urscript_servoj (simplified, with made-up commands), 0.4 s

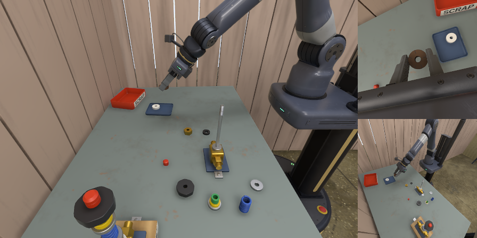R joints -13 39 88 -39 19 53, 645 91 177, 63 -6 -77, -11 -99 -1, 35. Torso joints 517. Base. Camera 567 711 444, 4 -83 -56, -100 -2 -3
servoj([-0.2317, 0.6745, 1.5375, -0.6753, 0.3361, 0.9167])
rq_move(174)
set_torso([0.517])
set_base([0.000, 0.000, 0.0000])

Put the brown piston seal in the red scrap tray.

servoj([-0.0881, 0.8520, 1.3008, -0.5312, 0.3584, 0.7301])
rq_move(255)
set_base([0.000, 0.000, 0.0003])
